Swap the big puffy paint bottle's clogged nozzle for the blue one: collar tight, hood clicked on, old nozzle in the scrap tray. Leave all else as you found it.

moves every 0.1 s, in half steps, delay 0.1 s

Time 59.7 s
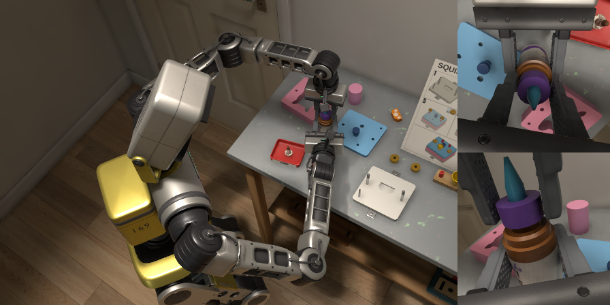C556 R527827493516510598599500484043e500817369 L525818486500600500407500537044e460769517

hold
L500498500500492500500
L500498500500454500500
L500498500500412500500
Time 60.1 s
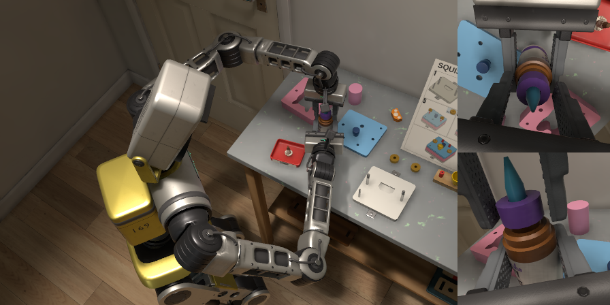C556 R527827493516510598599500484043e500817369 L525818487500600500405500531044e460769518

L500500500500392500500
L500500500500388500500
L500500500500386500500
L500498500500386500500
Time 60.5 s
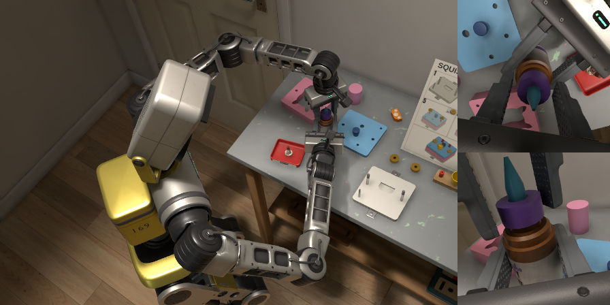C556 R527828493516510598599500484043e500817369 L525818487500600500411500455044e460769517

L500500500500388500500
L500500500500388500500
L500500500500386500500
L500498500500386500500e500494500
